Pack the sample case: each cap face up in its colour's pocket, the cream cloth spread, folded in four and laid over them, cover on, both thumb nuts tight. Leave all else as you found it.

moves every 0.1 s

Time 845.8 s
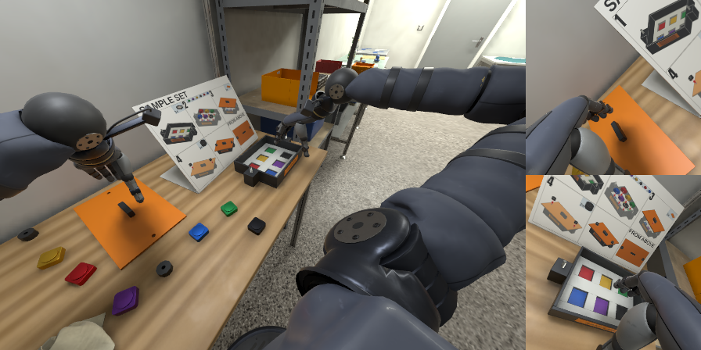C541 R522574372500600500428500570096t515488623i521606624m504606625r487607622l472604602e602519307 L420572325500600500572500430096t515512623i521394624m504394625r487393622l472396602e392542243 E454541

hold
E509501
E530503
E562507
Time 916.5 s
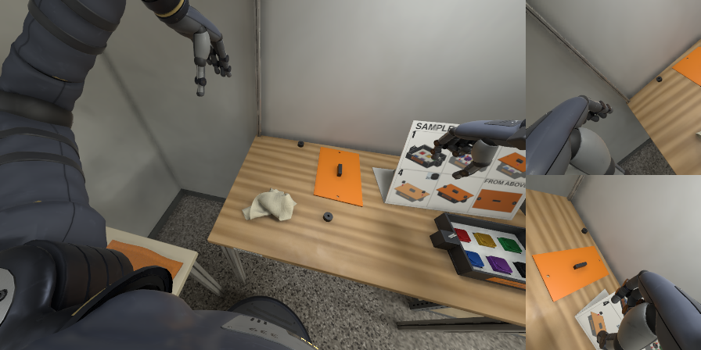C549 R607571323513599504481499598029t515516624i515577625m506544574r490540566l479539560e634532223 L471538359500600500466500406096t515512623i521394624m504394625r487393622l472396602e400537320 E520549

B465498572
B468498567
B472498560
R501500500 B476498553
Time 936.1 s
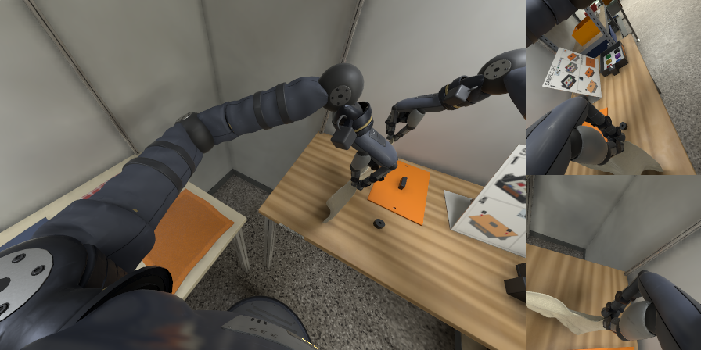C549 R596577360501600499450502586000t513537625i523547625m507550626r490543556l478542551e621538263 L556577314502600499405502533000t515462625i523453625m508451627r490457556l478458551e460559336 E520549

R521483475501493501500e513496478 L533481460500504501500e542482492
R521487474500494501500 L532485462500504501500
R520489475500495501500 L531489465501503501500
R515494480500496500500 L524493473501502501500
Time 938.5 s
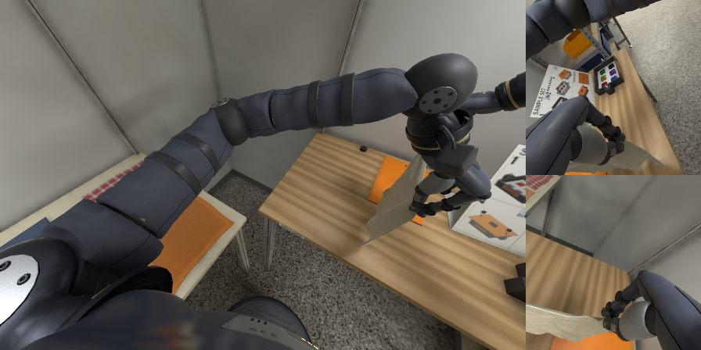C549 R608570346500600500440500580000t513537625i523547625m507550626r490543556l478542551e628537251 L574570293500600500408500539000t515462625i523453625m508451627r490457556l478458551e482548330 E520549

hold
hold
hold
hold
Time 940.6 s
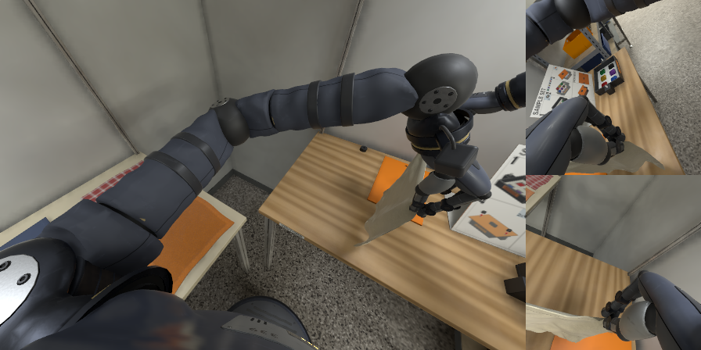C549 R608570346500600500440500580000t513537625i523547625m507550626r490543556l478542551e628537251 L574570293500600500408500539000t515462625i523453625m508451627r490457556l478458551e482548330 E520549

hold
hold
hold
hold
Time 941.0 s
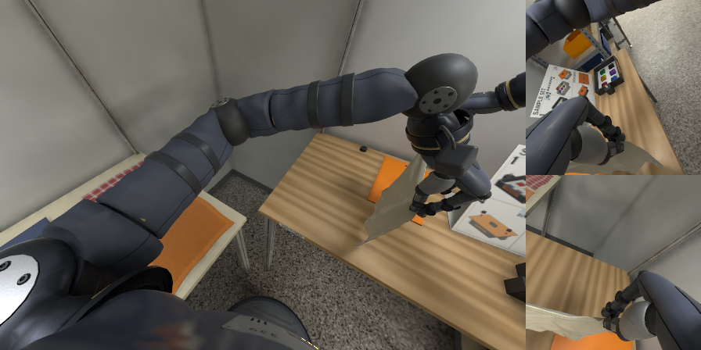C549 R608570346500600500440500580000t513537625i523547625m507550626r490543556l478542551e628537251 L574570293500600500408500539000t515462625i523453625m508451627r490457556l478458551e482548330 E520549

hold
R499511501 L499510501
R497522502 L496522502
R489532507 L489532507
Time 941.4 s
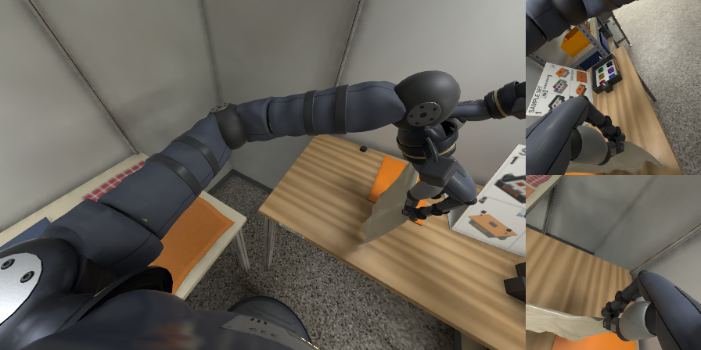C549 R607576346500600500440500580000t513537625i523547625m507550626r490543556l478542551e628539251 L573576294500600500408500539000t515462625i523453625m508451627r490457556l478458551e481551331 E520549

R480534513e497510509 L480534513
R469527520500502500500e492505517 L469526520499499499500
R460516525500503500500e487500523 L460516526499497497500
R457512527500503500500 L456513527499497497500
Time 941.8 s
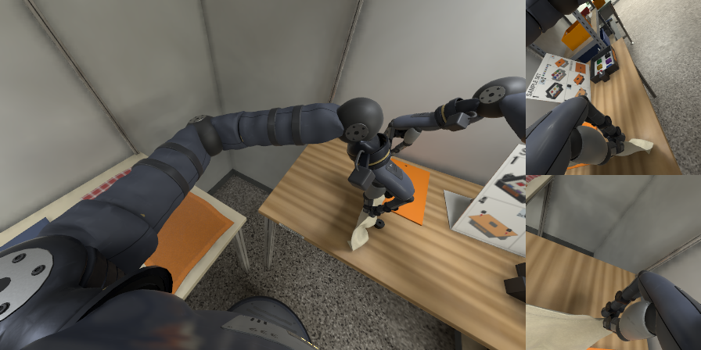C549 R593586355500600500442500581000t513537625i523547625m507550626r490543556l478542551e625542258 L559586303503600499407503536000t515462625i523453625m508451627r490457556l478458551e466560335 E520549

R458514527501503500500 L457515526498496497500
R461520525500503500500 L460519525498495496500
R463523524500503500500e479504527 L462522525498495495500
R464525524 L463526524498495495500
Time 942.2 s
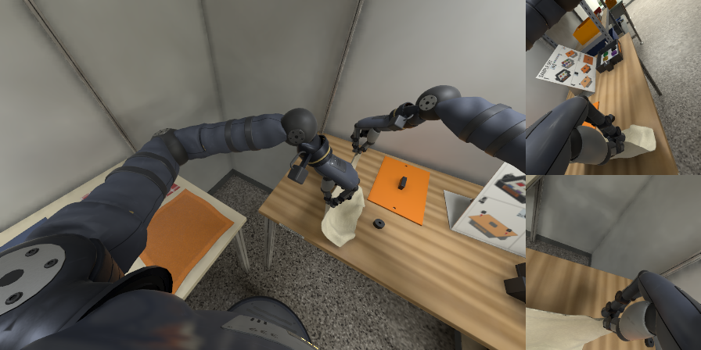C549 R576595366500600499446500584000t513537625i523547625m507550626r490543556l478542551e616544270 L542595314510599497405510529000t515462625i523453625m508451627r490457556l478458551e442569335 E520549

R465528523501503500500 L464529523499494495500
R467532521501503500500 L466532521499494495500
R469534519501503500500 L468534519498494494500
R471537519500504500500 L470537519498493494500
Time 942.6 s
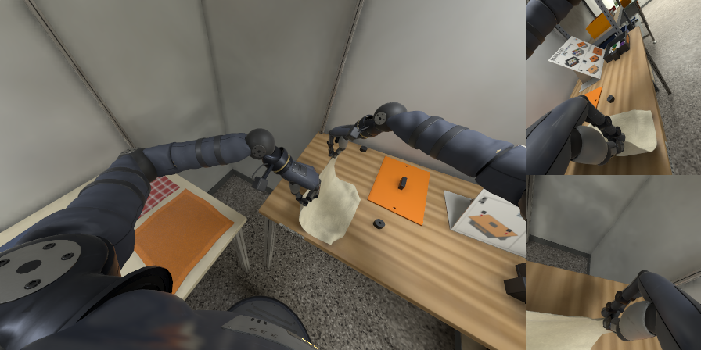C549 R562609375500600500449500586000t513537625i523547625m507550626r490543556l478542551e606550280 L528609323518598496404519520000t515462625i523453625m508451627r490457556l478458551e421578328 E520549

R472538519500504499500e470514521 L471538518499493494500
R472538518501504499500 L471539518499493493500
R473538517501504500500 L471539518499492493500e465508475
R473537518501504500500 L471537518500492494500e470505477
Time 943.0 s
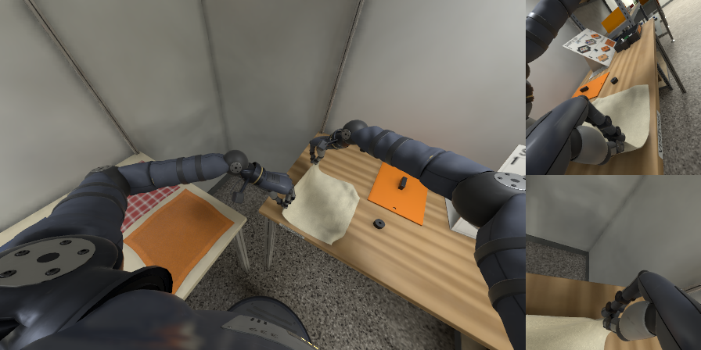C549 R551626383500600499454500589000t513537625i523547625m507550626r490543556l478542551e593558289 L516626331528596497405529509000t515462625i523453625m508452626r490457556l478458551e405583317 E520549

R473532518501503500500 L471533517500493494500e475504479
R477523515501503500500 L476524514500494496500
R484515510 L483516511500496497500
R492507505 L492507505
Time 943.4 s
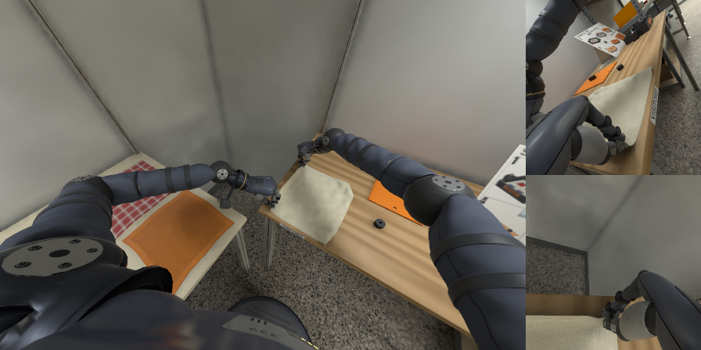C549 R542635388500600500457500591000t513537625i523547625m507550626r490543556l478542551e578565294 L508635336534594499406534502000t515462625i523453625m508452626r490457556l478458551e397584310 E520549

hold
hold
hold
hold
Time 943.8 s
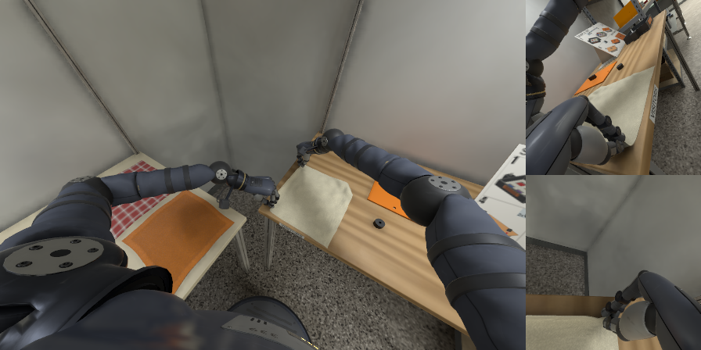C549 R541635389500600501457499591000t513537625i523547625m507550626r490543556l478542551e577566294 L507635336534594499406534502000t515462625i523453625m508452626r490457556l478458551e396584310 E520549

hold
R493498500 L493499499
R485497500 L485497499
R481499499 L482499499
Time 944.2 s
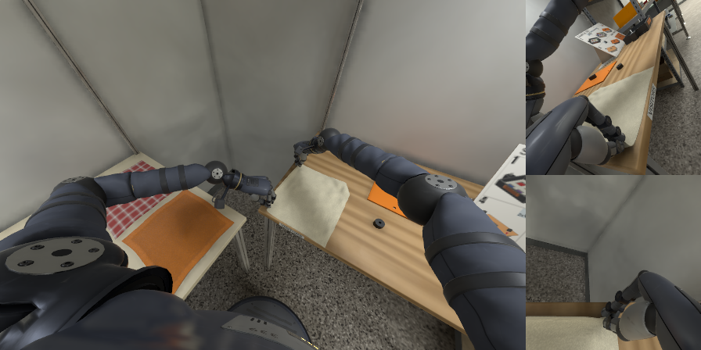C549 R537634389500600500457499590000t513537625i523547625m507550626r490543556l478542551e575566295 L503634336534594499406534502000t515462625i523453625m508452626r490457556l478458551e394583308 E520549

R484501499 L484502499
R491502500 L490502500
hold
hold
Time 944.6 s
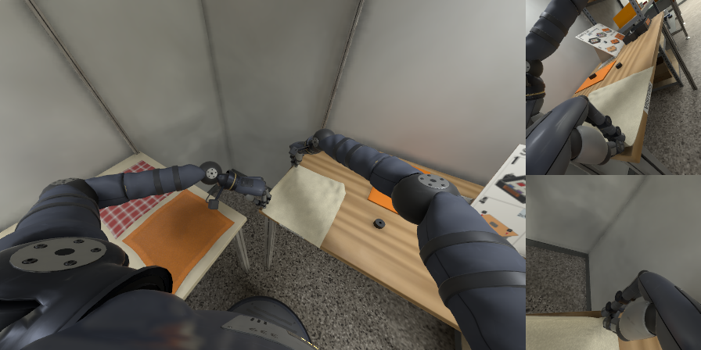C549 R534635389500600501457500590000t513537625i523547625m507550626r490543556l478542551e573566295 L500635336534594499406534502000t515462625i523453625m508452626r490457556l478458551e391582306 E520549

hold
hold
hold
R495500502e493505501 L495500502
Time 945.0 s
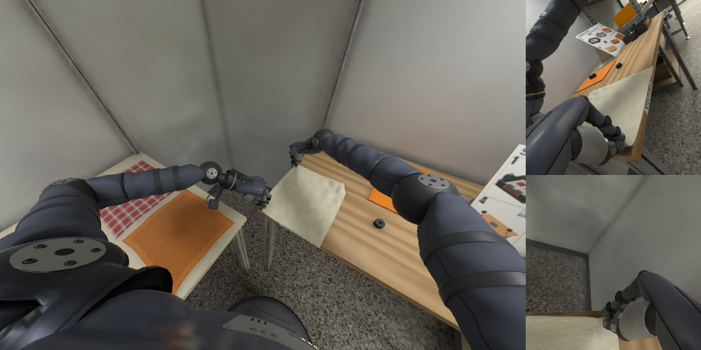C549 R534635389500600501457500591000t513537625i523547625m507550626r490543556l478542551e573566295 L500635336534594499406534502000t515462625i523453625m508452626r490457556l478458551e391582306 E520549

R490500504e487507501 L490500504
R487500504e484506503 L488500504
R489499504e486504502 L489500503
R494500502e491503502 L494500502
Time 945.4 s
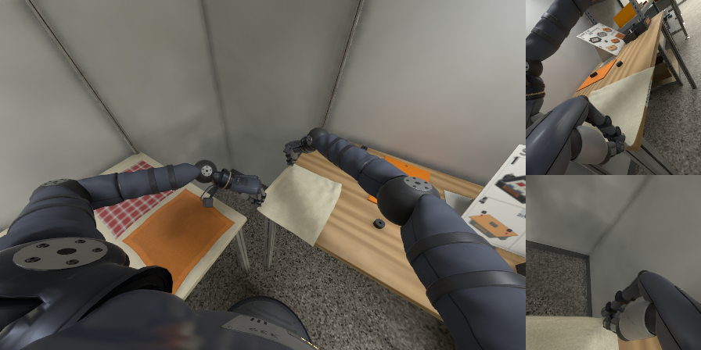C549 R530635390500600500457500590000t513537625i523547625m507550626r490543556l478542551e567568296 L496635338534594499406534502000t515462625i523453625m508452626r490457556l478458551e389580304 E520549

Re497501501
R500500500 L501500500
hold
Rt503517495
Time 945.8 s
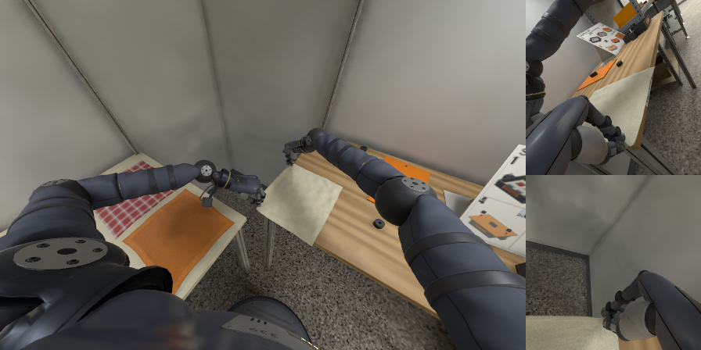C549 R529635391500600500457500591000t513537625i523547625m507550626r490543556l478542551e566569296 L495635338534594499406534502000t515462625i523453625m508452626r490457556l478458551e389580304 E520549

Rt502511496i500499499m499498497r500499502l500499501 Lt501490496i500500499m498502497r500501502l500501501
Rt502501498i501510502m499507499r500499504l501498505 Lt500501498i501490501m499492499r500501504l500501502
Rt502493499i501516502m499514499r500498508 Lt500508499i501486500m500485499r500503507l501502507
Rt502492499i501517501m500514500r500499505l501499507 Lt500510500i501484501m500485500r500502507l501501505
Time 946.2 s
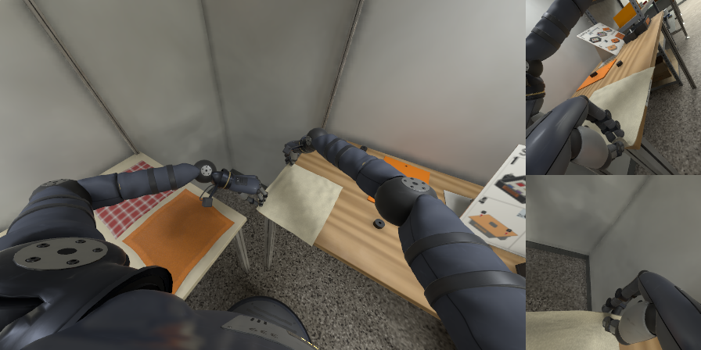C549 R529635391500600501457500590003t515537624i524554627m506556625r490542560l479540555e566569296 L495635338534594499406534502003t515463624i524446625m507445625r490459560l478460554e389580304 E520549

Ri500513499m500509500 Li500489500r500501505l500501503
Ri499505498m500503500r500500502 Li500495500m499497500r500500502l500500502
Ri499501499 Lt500501500r500500502
R500498500t500496501i500503500m500503501r500500502 L499499500t500503500i500497500m500498500
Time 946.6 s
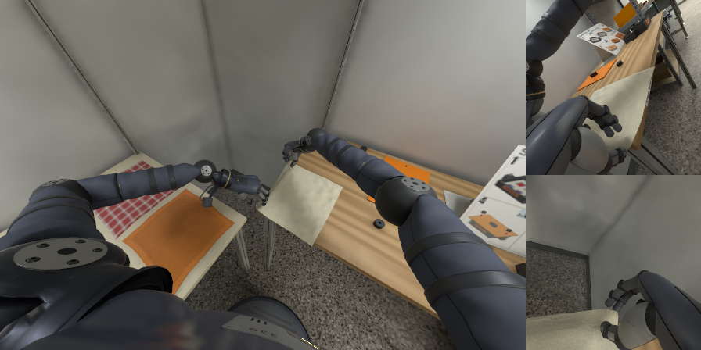C549 R529635391500600501457499591021t515529624i523565625m506565625r490541564l479539559e566569296 L495635338534594499406534502021t515471624i524435625m506435625r490460565l478460558e389580304 E520549

R497492502t500493500i500506500m500506500 L495495503t500507500i500493500m500493500l500500501
R495483504t500494500i500506500m500506500r500499501 L491489506
R496472499499501500500t500496500r500499501 L491480508
R503467492499503500500 L494474508500499500500l501501501
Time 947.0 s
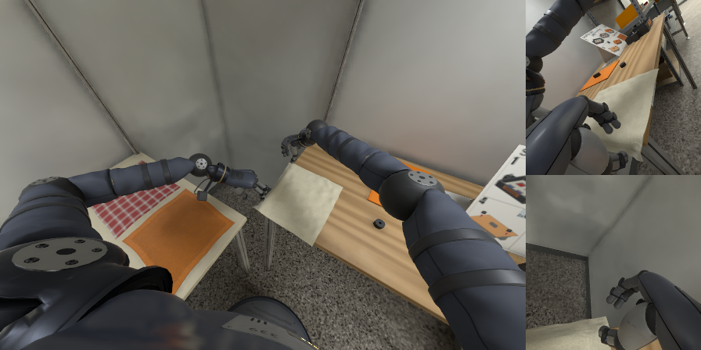C549 R528626391500600500459500591033t515523624i524571625m506571625r490540566l479539559e567565296 L492629341534594499406534502034t515477624i524429625m506429625r490460566l478460559e388578303 E520549

R511476479500508500500 L501477508499496502500
R517491468500514500500 L507484508499493504500
R520499460500517500500 L512490510498489505500
R521502454500519501500 L518495514497484507500
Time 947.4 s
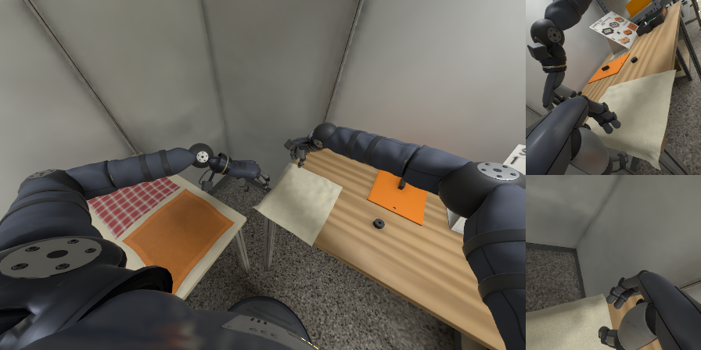C549 R534622379501600501475499597034t515522624i524571625m506571625r490540566l479540559e586555292 L494623344530595501405530492034t515478624i524429625m506428625r490460566l479461560e388574306 E520549

R522503449499521501500e541483480 L524499517497480509500
R524504447499522500500 L528501520497478510500
R525504447499522500500 L529502521496477510500e535509526
R525504447499522500500 L529502521497477510500
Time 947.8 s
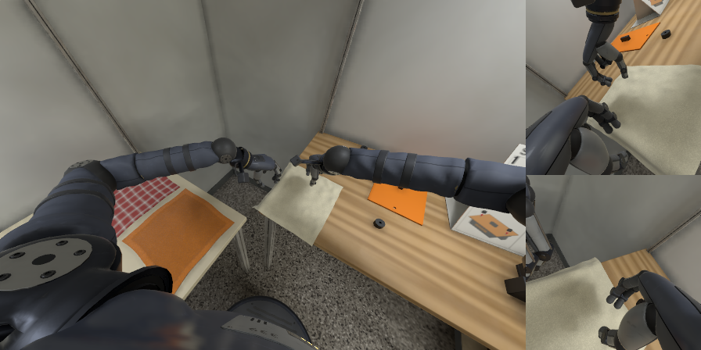C549 R546623354500600501510499600034t515522624i524571625m506571625r490540566l479540559e603550283 L506623354513599502410513458034t515478624i524429625m506428625r490460566l479461560e399577316 E520549

R523503449499521500500 L527503519497479510500
R521503453499519500500 L523503516497482508500
R518503461499516500500e516501485 L518502513498485506500
R513503471499512500500e510500490 L513501510499489505500
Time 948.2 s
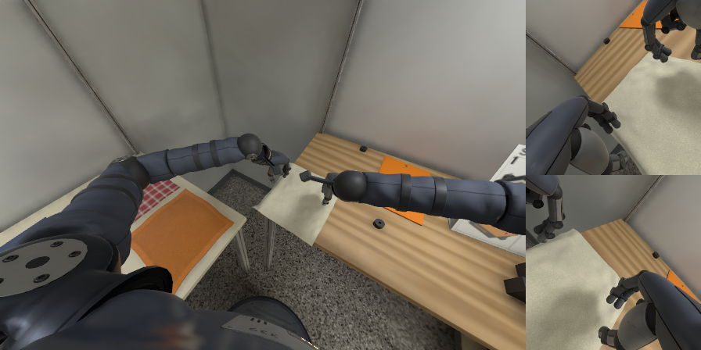C549 R554625336500600501535499594034t515522624i524571625m506571625r490540566l479540559e612551275 L515625360502600500423502437034t515478624i524428625m506428625r490460566l479461560e415581324 E520549

R507502482499508500500 L508501506500493503500
R503501492
hold
L500500500500500500500
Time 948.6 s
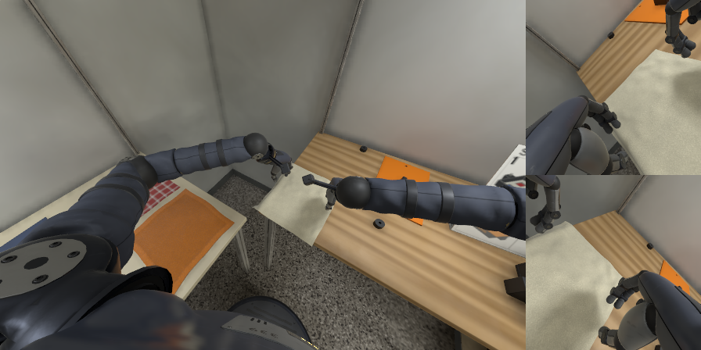C549 R556625333500600501540499592034t515522624i524571625m506571625r490540566l479540559e614551273 L516625361500600501426501433034t515478624i524429625m506428625r490460566l479461560e419582326 E520549

hold
R500503500499501500500
R500511500499504500500
R499519499500505500500
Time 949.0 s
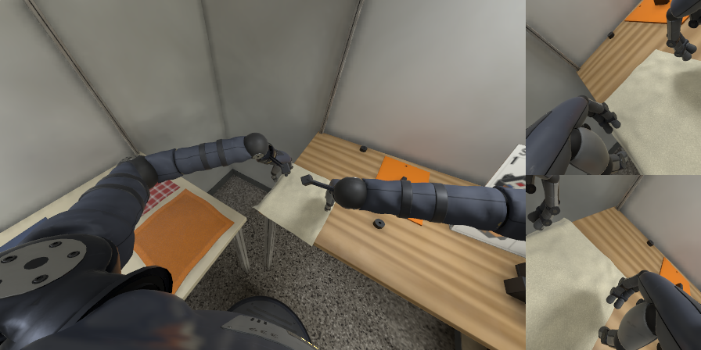C549 R556628333500600500543500590034t515522624i524571625m506571625r490540566l479540559e613553274 L516625361500600500426500433034t515478624i524429625m506428625r490460566l479461560e419582326 E520549

R499522499500505500500
R499520499500504500500
R500517500
R503513499e498505501 L501501500
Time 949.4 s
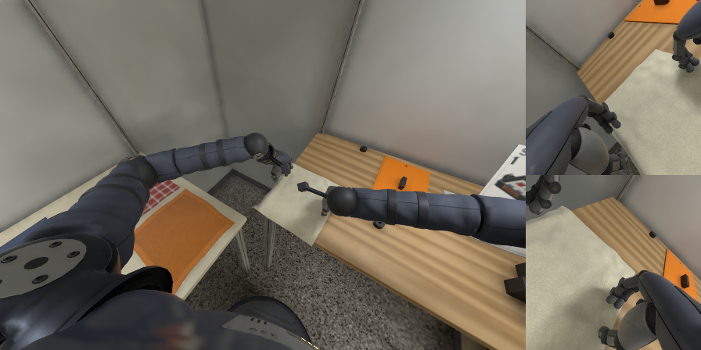C549 R555636333500600500547500588034t515522624i524571625m506571625r490540566l479540559e611559275 L516625361500600500426500433034t515478624i524429625m506428625r490460566l479461560e419582326 E520549

R508507498 L504504500500498500500
R513502497 L507507500500497500500
R515500497 L508509501500496500500
R515499496 L508508501500496500500
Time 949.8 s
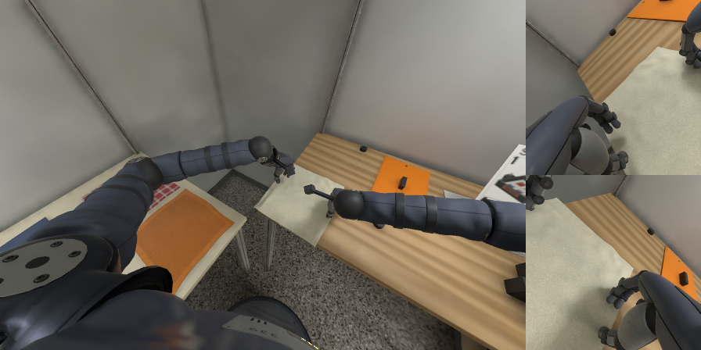C549 R561637332500600500547500588034t515522624i524571625m506571625r490540566l479540559e614558272 L519628362500600500429500430034t515478624i524429625m506428625r490460566l479461560e422584326 E520549

R514499496 L508507501500497500500
R511500497 L506506501500497500500
hold
hold
